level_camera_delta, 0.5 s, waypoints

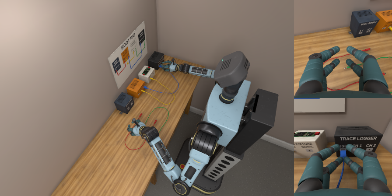R 57 1067 1136, -85 20 49, 50 0 87, 14, tips 19 -15 131, 19 15 131, -19 9 132, -19 -7 131. L -175 991 505, -57 61 55, 70 0 72, 15, tips 19 16 131, 19 -15 131, -19 -16 131, -19 16 131. Base. Camera 1945, -7 80 59, 100 8 0

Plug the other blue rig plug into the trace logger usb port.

R485499509500500500499i500500500m500488495r500514494 L501499500i500500500m500500500r500500500 B500500500
